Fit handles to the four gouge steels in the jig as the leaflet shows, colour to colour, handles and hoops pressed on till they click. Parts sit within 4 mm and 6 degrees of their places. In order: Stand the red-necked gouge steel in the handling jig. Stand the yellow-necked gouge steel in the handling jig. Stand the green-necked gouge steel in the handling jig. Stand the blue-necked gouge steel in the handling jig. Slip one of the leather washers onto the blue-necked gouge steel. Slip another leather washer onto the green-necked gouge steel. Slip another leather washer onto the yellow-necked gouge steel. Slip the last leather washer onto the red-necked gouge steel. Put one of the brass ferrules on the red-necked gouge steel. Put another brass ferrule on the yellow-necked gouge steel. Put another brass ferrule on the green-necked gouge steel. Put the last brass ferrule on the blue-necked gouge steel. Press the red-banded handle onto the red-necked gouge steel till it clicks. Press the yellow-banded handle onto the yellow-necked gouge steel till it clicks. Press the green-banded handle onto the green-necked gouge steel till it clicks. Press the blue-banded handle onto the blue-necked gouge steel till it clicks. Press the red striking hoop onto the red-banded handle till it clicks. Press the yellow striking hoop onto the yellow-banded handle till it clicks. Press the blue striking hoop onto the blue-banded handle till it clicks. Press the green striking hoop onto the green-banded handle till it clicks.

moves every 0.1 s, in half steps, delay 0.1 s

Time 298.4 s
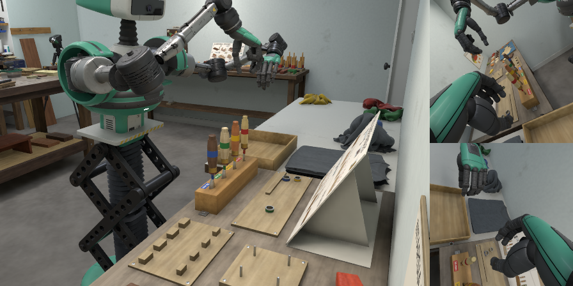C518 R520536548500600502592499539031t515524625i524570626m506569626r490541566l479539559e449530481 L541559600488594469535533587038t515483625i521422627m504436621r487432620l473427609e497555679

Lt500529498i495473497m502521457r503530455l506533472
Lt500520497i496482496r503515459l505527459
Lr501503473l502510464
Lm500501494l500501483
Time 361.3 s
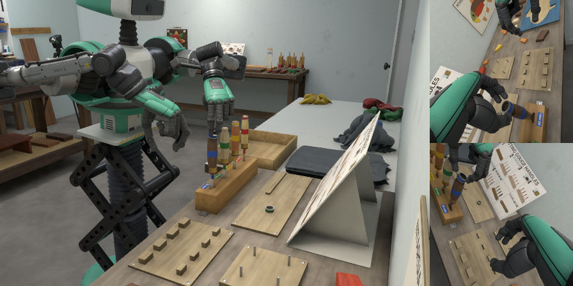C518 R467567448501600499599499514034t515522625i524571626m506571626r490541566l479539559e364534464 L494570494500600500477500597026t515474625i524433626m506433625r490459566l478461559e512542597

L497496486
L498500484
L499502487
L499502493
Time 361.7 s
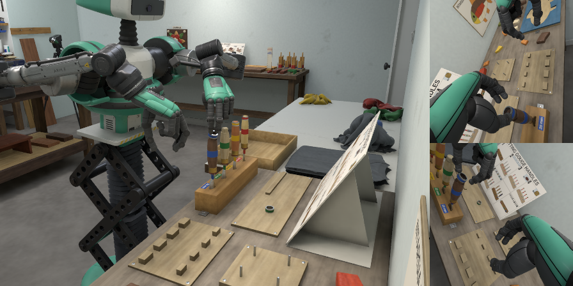C518 R467567448501600499599499514034t515522625i524571626m506571626r490541566l479539559e364534464 L494570491500600500477500597026t515474625i524433626m506433625r490459566l479461560e511541595

L500506500e501492498
L501508503e502496501
L501510503
L500512500
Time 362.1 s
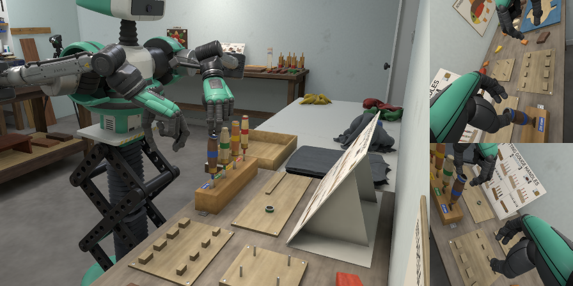C518 R467567448501600499599499514034t515522625i524571626m506571626r490541566l479539559e364534464 L494570491500600500477500597025t515473625i524433626m506433625r490459566l479461560e511541595

L500514500t500501500
hold
hold
Lt499498499
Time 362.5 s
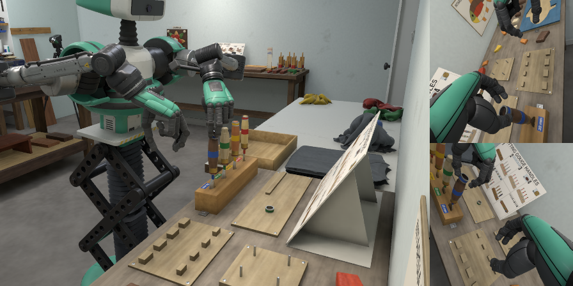C518 R467567448501600499599499514034t515522625i524571626m506571626r490541566l479539559e364534464 L494572491500600500477500597027t516475625i524433626m506433625r490459566l479461560e511541595

hold
L502500501502500501500t499500499i500497500m500497500
L507500505503500503500
L510500507507500509500t499501500
L510502507510500517500
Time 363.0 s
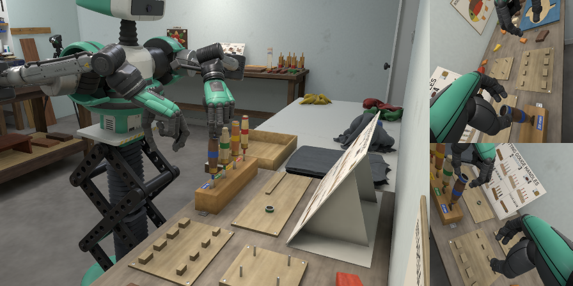C518 R467567448501600499599499514034t515522625i524571626m506571626r490541566l479539559e364534464 L495572492497600503477497597030t515476624i524430626m506430625r490459566l479461560e511542595

L507504503513500521500
L507506503516500524500
L506506501516500524500
L503506499515500522500
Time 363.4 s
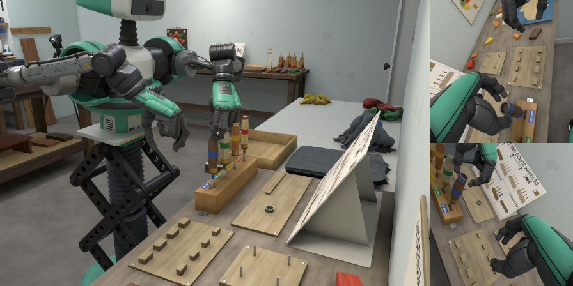C518 R467567448501600499599499514034t515522625i524571626m506571626r490541566l479539559e364534464 L496574493480597513478482596031t515476624i524430626m506430625r490459566l479461560e509543592

L503504499511500516500
hold
hold
hold
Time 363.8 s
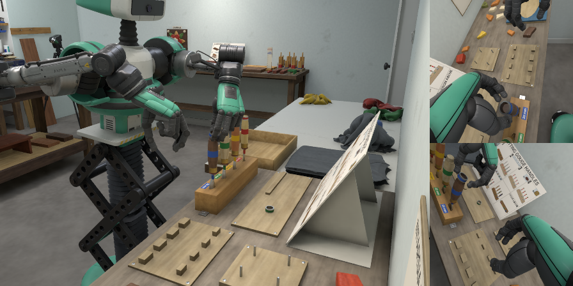C518 R467567448501600499599499514034t515522625i524571626m506571626r490541566l479539559e364534464 L496574493473595518480476595031t515476624i524430626m506430625r490459566l479461560e508543590

hold
hold
L502498501
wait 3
L497498503t500495500i500506500m500505500
L495498507
Li500506500m500505500
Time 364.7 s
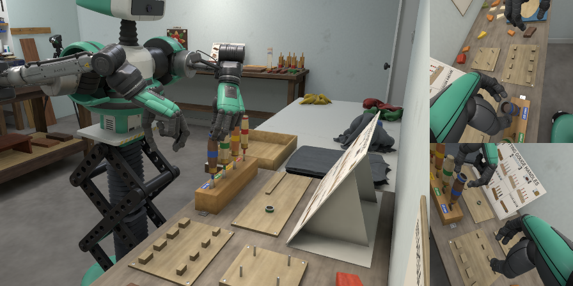C518 R467567448501600499599499514034t515522625i524571626m506571626r490541566l479539559e364534464 L496574493474595518480477595026t515474624i524433626m506433625r490459566l479461560e508543590

Lt500501500i500502500m500501500
Lt501489497i499507498m500506498r500500499l500500499
Lt502479493i498511496m499509496r500500497l500500497
Lt501488497i499507498m500505498l501500497
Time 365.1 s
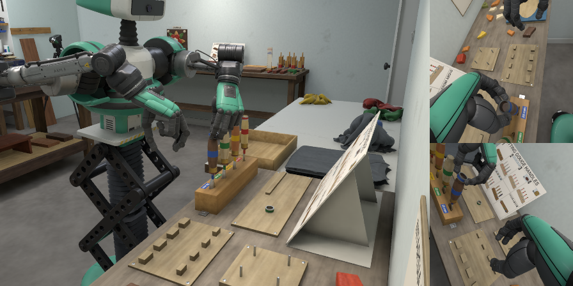C518 R467567448501600499599499514034t515522625i524571626m506571626r490541566l479539559e364534464 L495574494474595518480477595018t515471624i524437626m506437625r490460565l479461559e508543590

Lt501488497i499507498m500505498r500500497
Lt502487497i499508498r500500497l501499497
Lt502486496
L500498500t502488497i499507498r500500497l500500498
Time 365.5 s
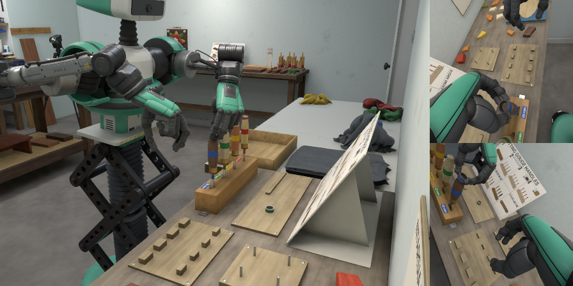C518 R467567448501600499599499514034t515522625i524571626m506571626r490541566l479539559e364534464 L495574494474595518480477595018t515470624i524437625m506437625r490460561l479461555e508543590

L499496502494500493500t501490497m500504498r500499497l500500498
L497494503491500485500t501491498i499506498m500503499l500500498
L493492506487500479500r500499498l500499498
L491490507486502477500t501492498i499505498r500499498
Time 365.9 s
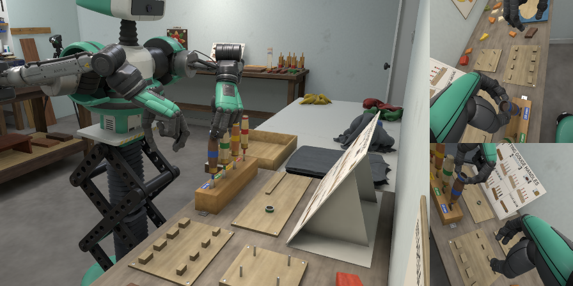C518 R467567448501600499599499514034t515522625i524571626m506571626r490541566l479539559e364534464 L495573494483598512478484596018t515471624i524437625m507437625r490459558l479460553e510543593

L493490506484500476500l500499499e514488523
L494490504485500478500r499499499l500499499
L497490503491500485500t501490498r499499499
L499490502495500491500t502489497i498506498m499504498l500499499
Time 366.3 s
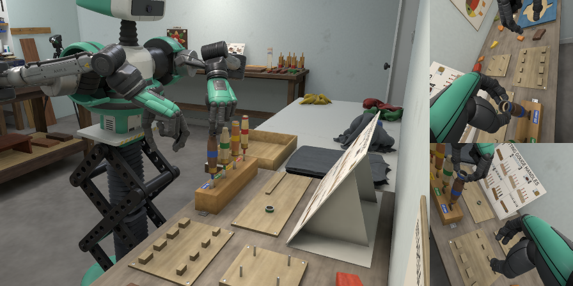C518 R467567448501600499599499514034t515522625i524571626m506571626r490541566l479539559e364534464 L495571494497600503477496597018t515471624i524437625m507437625r490458556l478459551e512541597

L499494502t502488497
Lt502487496i498508498m500506498
Lt501486496i499509498
Lt501485495m500506498
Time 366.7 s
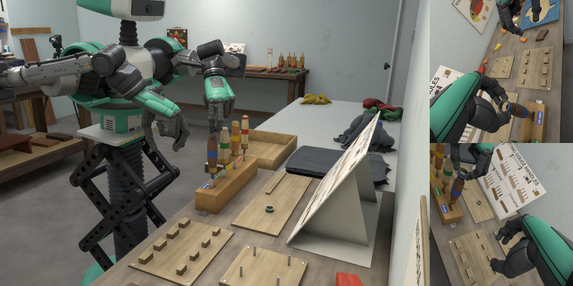C518 R467567448501600499599499514034t515522625i524571626m506571626r490541566l479539559e364534464 L495570495499600502477498597018t515470624i523437625m506437624r490457556l478458551e512540597

Lt501486496
L497506501499500502500t501488496
L497512501498500506500t501489497i499508497m500505498
L497514501t501490498i499507498m500505499
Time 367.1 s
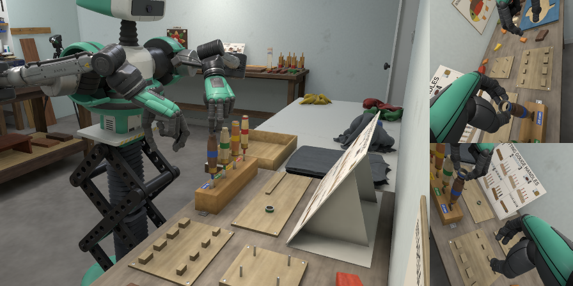C518 R467567448501600499599499514034t515522625i524571626m506571626r490541566l479539559e364534464 L494571495498600501477498597017t514470624i524437626m506437625r490457556l478458551e513542598

L500512500m500504499
L500510500
L500510500t502491498i499505499m500503499
L500510500t502493498i499504499
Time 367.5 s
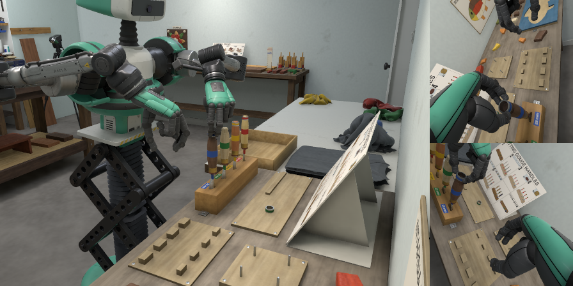C518 R467567448501600499599499514034t515522625i524571626m506571626r490541566l479539559e364534464 L494574495497600501477499597018t514471624i524438626m506437625r490457556l478458551e513543598

L500508500t501495499m500502499r500500501l500500501
Lt500496499i499503499m500501500r500500502l501501502
L500502500t500496499r500501503l501501503
Lr500501503
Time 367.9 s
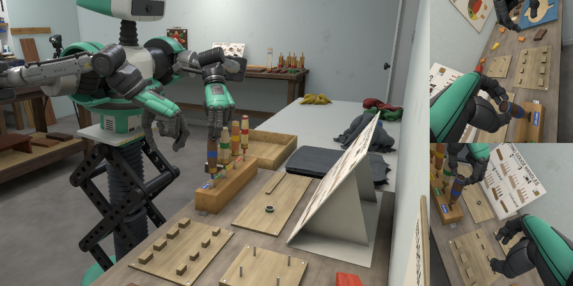C518 R467567448501600499599499514034t515522625i524571626m506571626r490541566l479539559e364534464 L494575494497600501477499597019t515471624i524437626m506437625r490458557l478459552e513544598

Lt501496499l501501502
Lt501497499i500502499m500501499
Lt500499500i500501500m500501500r500500499l500500499
Lt500501500i500499500m500499500
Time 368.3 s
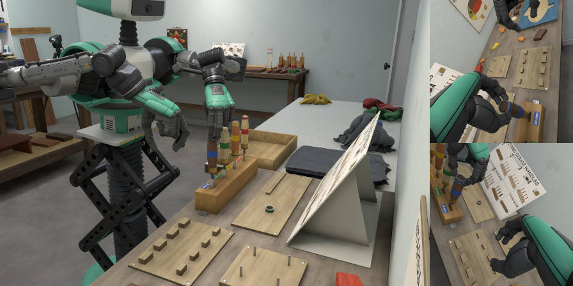C518 R467567448501600499599499514034t515522625i524571626m506571626r490541566l479539559e364534464 L494575494497600501477499597020t515472624i524437625m506437625r490459560l479460554e513544598

Lt500501500i500499500m500498500
Lt500502500i500498500m500497500
Lt500502500i500497500m500497500
Li500496500r500500501l500500501
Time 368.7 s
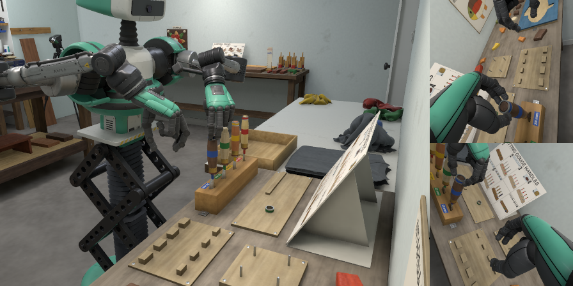C518 R467567448501600499599499514034t515522625i524571626m506571626r490541566l479539559e364534464 L494575494497600501477499597024t515474624i524435626m506434625r490459559l478459553e513544598

Lt501500500i500498500r500500503l500500502
L499498502t500499500r500500504
L499494502t500499500l500500502
L500488500r500500502
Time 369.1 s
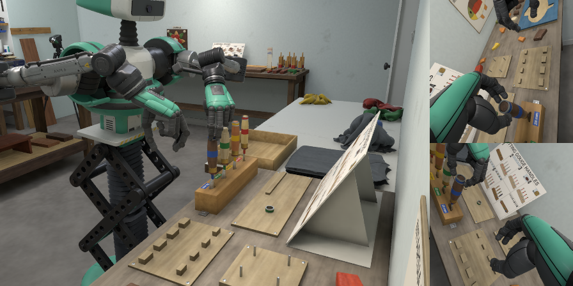C518 R467567448501600499599499514034t515522625i524571626m506571626r490541566l479539559e364534464 L494575495497600501477499597026t515474624i524432626m506433625r490459562l478460555e513544598

L499486502500500496500r500500502l500500502
L499486502499500493500r500500502
Ll500500502
L499496502501500498500r500501501
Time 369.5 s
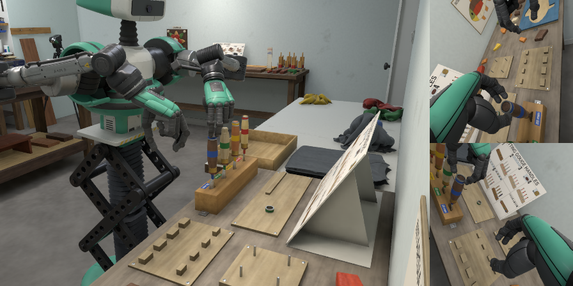C518 R467567448501600499599499514034t515522625i524571626m506571626r490541566l479539559e364534464 L494572495500600500477500597026t515474624i524433626m506433625r490459564l478460557e513542598

Lr500501501l501500501
Ll501501501
Lt500497500i499504500m500503500r500500501l501501501
L500500500t500495500i499506500m500505500
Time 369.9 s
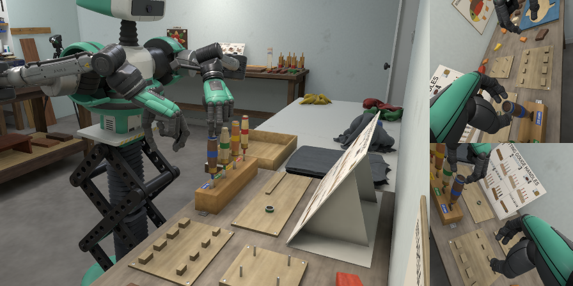C518 R467567448501600499599499514034t515522625i524571626m506571626r490541566l479539559e364534464 L494572495500600501477499597024t515473624i524433626m506434625r490460566l479460559e513542598

L501500498t500495500i500505500m500505500
Lt500495499i500503499m500502499
Lt501486496i499507497m500506497r500500497l500500498
Lt500499500i500500499m500501500r500501500l500501500
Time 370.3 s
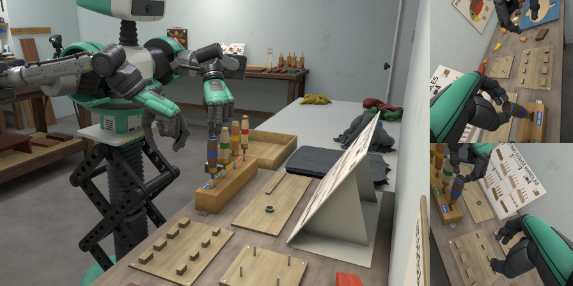C518 R467567448501600499599499514034t515522625i524571626m506571626r490541566l479539559e364534464 L494572495500600501477499597009t515465623i523440624m506439624r490460566l479461559e513542598

Lt500503501i500498501m500499501r500500501l500500501
hold
Lt500503501
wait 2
L499502502
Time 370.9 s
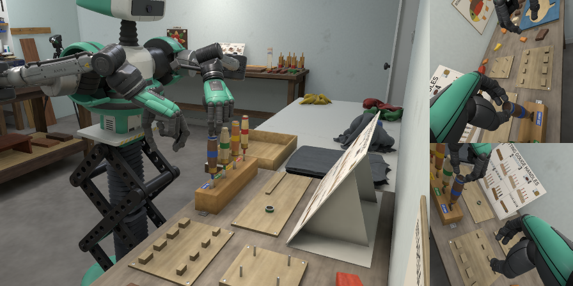C518 R467567448501600499599499514034t515522625i524571626m506571626r490541566l479539559e364534464 L494572495500600501477499597014t515468624i523438625m506438625r490460567l478461560e513542598

L499504502
L500508500
L500512500
L499518502
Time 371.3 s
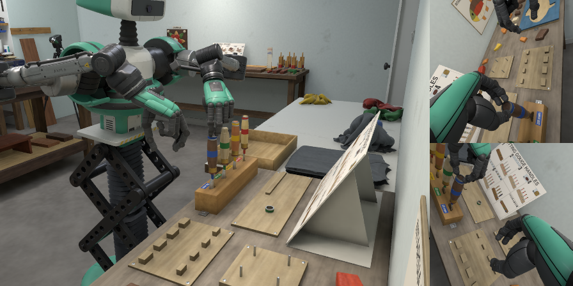C518 R467567448501600499599499514034t515522625i524571626m506571626r490541566l479539559e364534464 L494573495501600500477500597014t515468625i523438625m506439624r490460567l478461560e513542598

L499522502m500499502
L500528500
L500532500m500498503
L501532503
